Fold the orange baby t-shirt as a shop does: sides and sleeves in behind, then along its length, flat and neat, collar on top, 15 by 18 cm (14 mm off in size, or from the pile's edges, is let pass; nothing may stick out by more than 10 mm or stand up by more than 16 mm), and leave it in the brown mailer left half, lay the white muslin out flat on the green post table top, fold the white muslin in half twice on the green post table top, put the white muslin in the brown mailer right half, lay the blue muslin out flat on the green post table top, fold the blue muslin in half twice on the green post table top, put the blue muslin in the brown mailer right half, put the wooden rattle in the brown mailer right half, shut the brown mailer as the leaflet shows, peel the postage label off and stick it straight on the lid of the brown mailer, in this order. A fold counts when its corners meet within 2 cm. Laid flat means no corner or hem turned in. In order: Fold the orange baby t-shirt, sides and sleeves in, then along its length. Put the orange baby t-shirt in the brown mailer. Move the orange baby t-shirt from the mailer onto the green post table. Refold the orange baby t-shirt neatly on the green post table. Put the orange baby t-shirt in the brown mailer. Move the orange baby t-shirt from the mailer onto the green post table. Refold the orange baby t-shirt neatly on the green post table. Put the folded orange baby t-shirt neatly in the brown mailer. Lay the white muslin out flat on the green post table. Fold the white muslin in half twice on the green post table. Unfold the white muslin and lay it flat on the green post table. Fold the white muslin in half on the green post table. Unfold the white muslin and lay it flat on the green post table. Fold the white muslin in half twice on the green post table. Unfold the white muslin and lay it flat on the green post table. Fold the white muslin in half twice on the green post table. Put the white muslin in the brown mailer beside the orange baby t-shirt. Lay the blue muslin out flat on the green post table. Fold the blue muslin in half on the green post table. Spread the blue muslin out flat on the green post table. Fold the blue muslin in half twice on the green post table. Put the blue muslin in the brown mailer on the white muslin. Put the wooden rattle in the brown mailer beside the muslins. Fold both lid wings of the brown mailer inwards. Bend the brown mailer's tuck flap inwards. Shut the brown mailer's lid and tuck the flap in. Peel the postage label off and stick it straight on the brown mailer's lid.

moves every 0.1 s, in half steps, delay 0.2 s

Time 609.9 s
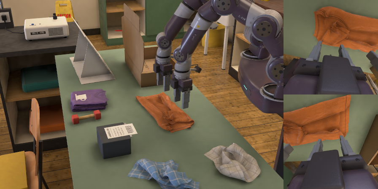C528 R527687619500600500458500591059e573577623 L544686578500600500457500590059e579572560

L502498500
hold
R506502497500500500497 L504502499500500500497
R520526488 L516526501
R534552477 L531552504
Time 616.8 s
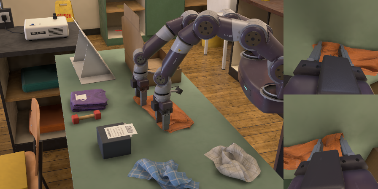C528 R501705618499600500465500594056e557607622 L522705564500600500464500593056e561592553

R531502514500528500500 L475500499500528500500
R533502512502528498500 L474502501500528502500
R537500511502528498500 L474500503500530502500
R536502509502530500500 L476500504500530500500
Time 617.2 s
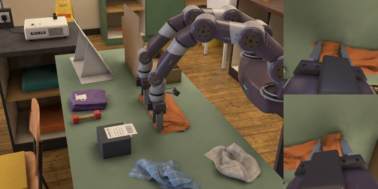C528 R507705621500600499485501599056e559602624 L516705564500600500484500599056e559595552

R538502507502530500500 L476502504500528500500
R540502507502528498500 L477500506500528502500
R540502505500528498500 L477500508500530502500
R539502503500530500500 L478500510500530500500
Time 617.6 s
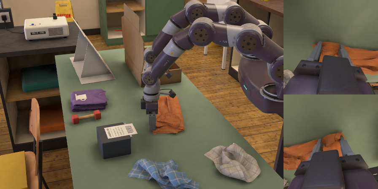C528 R514705622500600500507500600056e562597625 L511705565501600500506500600056e557598553

R541502500502530500500 L480502512500530500500
R542500498502528498500 L482502512500530502500
R542502496502528498500 L484500513500530502500
R542502494502530500500 L485500515500528502500
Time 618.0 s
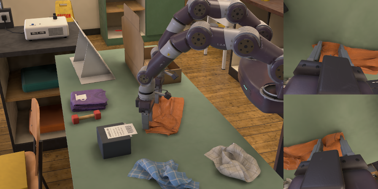C528 R522705623500600499529501596056e564592625 L506705567501600500529500596056e556602554

R543502492502530500500 L485502515500528502500
R543502490500528498500 L487502517500530500500
R542502488500528498500 L489500518500530500500
R542502486502528498500 L489500518500530502500
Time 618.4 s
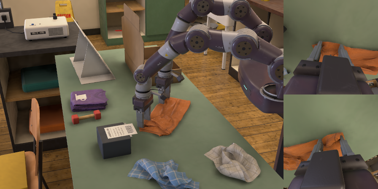C528 R531705621499600499550501587056e567589624 L502705571501600499549500587056e555606556

R541502482502528498500 L491502518500530502500
R541502480502530500500 L495500519500530500500
R543502480502530500500 L496502521502528500500
R541502478500528498500 L496502521502528500500
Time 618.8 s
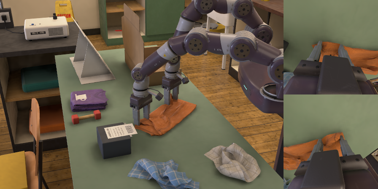C528 R539705617499600500568501573056e570586621 L500704575500600499567501574056e555609558

R540502476500528498500 L500500520500530500500
R540502474502530498500 L502500522500530502500
R540502472502530498500 L502502522500530502500
R537502471500528498500 L504502520502528500500
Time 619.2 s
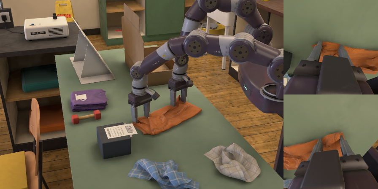C528 R547705612499600500583501556056e573583617 L499704580500600499582500557056e555611560

R535502471500528498500 L506500521502528500500
R531500472500526498500 L508502519500528500500
R529502472502524498500 L509502517500524500500
R524502477502520500500 L509500515500518500500
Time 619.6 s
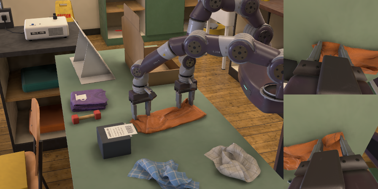C528 R553705606499600500593501537056e576582612 L500705584500600499592500538056e556612563

R517502483500514500500 L506502511500514500500
R510502490 L505502505502508500500
hold
hold
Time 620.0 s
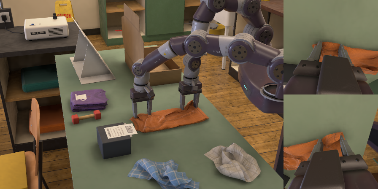C528 R556705602499600500596501527056e577582609 L501704586500600499596500528056e556612564

hold
R504486499 L502486500
R504470499 L502470500
R502462500500494498500 L502462500
R502460500500488498500 L504460499
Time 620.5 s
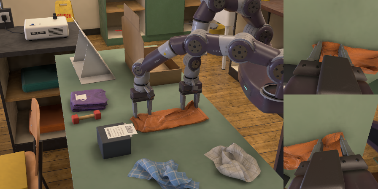C528 R557703602499600500596501527056e579579609 L501703586500600500596500528056e557610564

R502464498500480500500 L505466495
R499470496500472500500 L502472489500500500497
R499474494502468500500 L503478485
R499478492502468500500 L503480481
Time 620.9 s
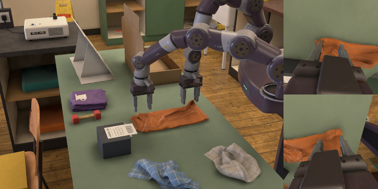C528 R557695602499600499592501538056e583573610 L501695585500600500596500528054e558604563

R499480492500468500500 L504480477
R499482492500468500500 L505482475
R496482491500468500500 L505484475
R496482491500470500500 L503486475498500500497
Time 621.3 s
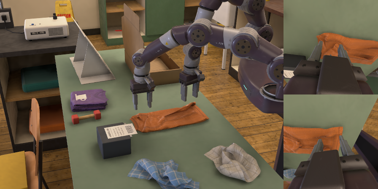C528 R556691600500600500580500560056e585570610 L502691581500600500596500528053e558599560

R499484492500472500500 L504488477
R499486494500474500500 L505486481500500500500
R499488496500480498500 L503488485
R499490496500486498500 L502490489
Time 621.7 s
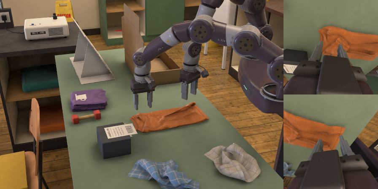C528 R555687598499600500564500577056e587569610 L502688576500600499596500528050e559595557

R502494498500492500500
hold
hold
L502498500
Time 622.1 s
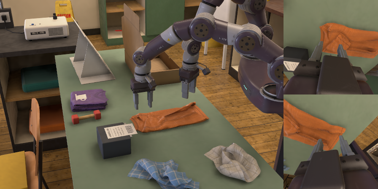C528 R555686598500600500556500583056e587568610 L502687574500600500596500528050e559594556

B500499501
B500494510
B500484525
B500474541
B500466554
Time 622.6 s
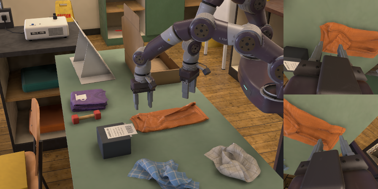C528 R554686597500600500554500584056e586568611 L503687572500600500595500530050e560594556

R501498506 B500460561
B500459563
B500462560
B500468550
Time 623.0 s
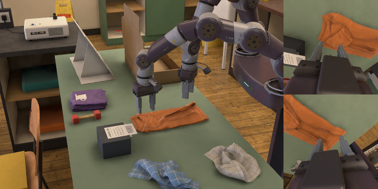C528 R553686598500600500540500592056e582568616 L506687564500600499589500546050e566594558

B500477536
B500489519
hold
hold
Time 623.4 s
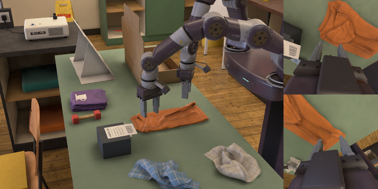C528 R552686598500600500527500596056e579568619 L510687558500600499582500558050e569594559

hold
hold
hold
R505502505500494500500 L502500500500502500500
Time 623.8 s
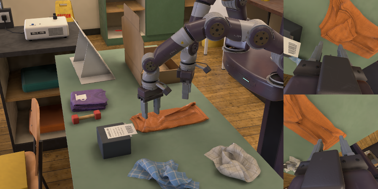C528 R552686596500600500527500596056e579568619 L510687557500600500582500558050e569594559

R507504507500488500497 L501502496500506500500
R510506508500484500500 L501504494500508500500
R510508510500482500500 L501504494500510500503
R513510514500478500500 L501504494500512500500
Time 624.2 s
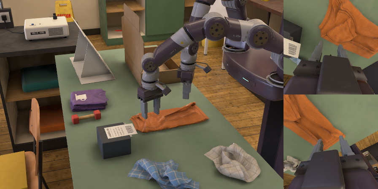C528 R553686598500600500521500598056e579568619 L510687557501600499583500555050e569595559

R516512517500474500500 L500504492500514502500
R515512515500472500500 L500506492500514502500
R515514515500474500493 L501508494500514500503
R515516515500474500500 L501512496500514500500
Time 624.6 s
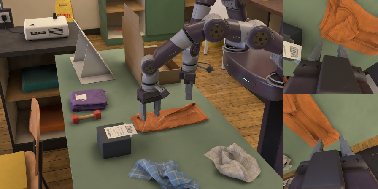C528 R555689601500600500502500600053e578569619 L510689555500600500588500547053e569596557

R513520514500476500500 L502516500500514500500
R512524512500490500497 L501524508500516500500
R514528510500502500496 L501532514500516500504
R512526508500506500500 L501532516500512500500
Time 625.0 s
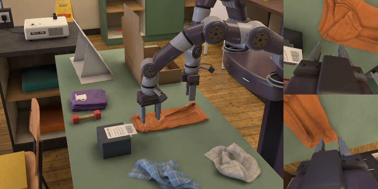C528 R558694604500600500484500599043e577572619 L510692554500600500593500537056e568599557

R507520507 L501526514500510502500
R505510503500504500500 L503514507
R504502501
hold
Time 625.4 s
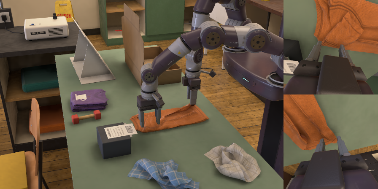C528 R560699606501600501487500599042e575575617 L509699557500600500596500528060e567603559

hold
R502504500 L502504500
R504508499 L502512500
R506510499 L502514500
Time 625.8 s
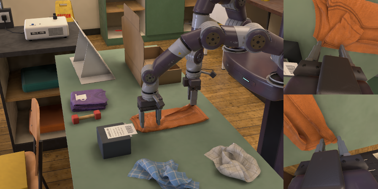C528 R560699605500600500488500599042e575575617 L510699557500600500596500528060e567603559

R506510501 L502512500
R504510501 L502512500
R502510502 L502510500
R502512502 L502508500
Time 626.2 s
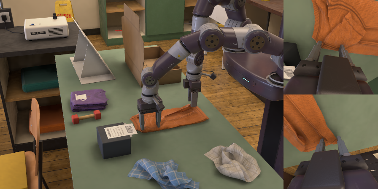C528 R561702605501600500488500599042e574577616 L510703557500600500596500528060e566606559

R502512500 L502508500
R502506500 L502506500
hold
hold
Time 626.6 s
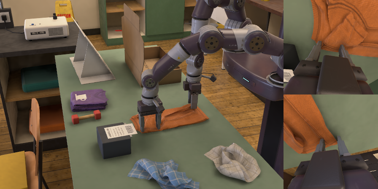C528 R561705605501600500488500599042e573580615 L509704557500600500596500528060e566607559

R500500500
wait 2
R500498500500500502492
hold
R502500500
